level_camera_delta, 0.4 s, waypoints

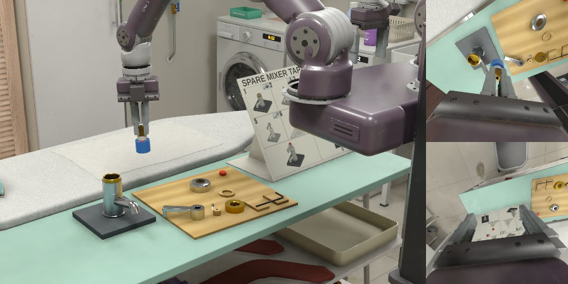R 394 402 1692, 0 100 0, -81 0 -58, 94. L -170 536 1510, 4 100 -4, 100 -4 5, 12. Base. Camera 1621, 0 35 94, 100 0 0

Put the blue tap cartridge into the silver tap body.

R500500500 L445500477502441506488 B500500500
